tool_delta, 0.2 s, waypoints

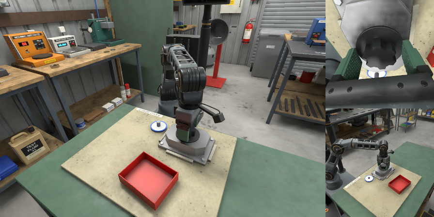R 77 370 438, 0 100 0, -48 0 -87, 76. Base. Camera 454, -2 54 84, 100 3 0

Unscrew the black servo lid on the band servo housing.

R500500500500500500460 B500500500
